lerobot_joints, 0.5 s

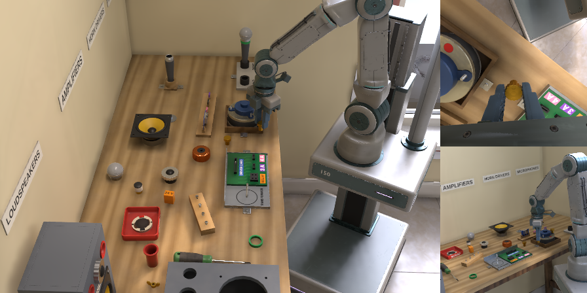R joints 95 2 31 133 -2 45 -42, 201 -298 83, 0 -1 -100, 34 94 -1, 23. Torso joints 395. Base. Camera 1470 295 1153, -66 -39 -64, -51 86 0
{"j1.pos": 95.2, "j2.pos": 2.3, "j3.pos": 31.3, "j4.pos": 132.5, "j5.pos": -2.0, "j6.pos": 44.8, "j7.pos": -42.4, "grip.pos": 21, "t1.pos": 395.5, "forward.pos": 0.0, "left.pos": 0.0, "turn_left.pos": 0.0}

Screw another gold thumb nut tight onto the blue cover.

{"j1.pos": 96.6, "j2.pos": 1.8, "j3.pos": 25.9, "j4.pos": 124.6, "j5.pos": -1.4, "j6.pos": 53.2, "j7.pos": -111.6, "grip.pos": 0, "t1.pos": 395.5, "forward.pos": 0.1, "left.pos": 0.0, "turn_left.pos": 0.0}
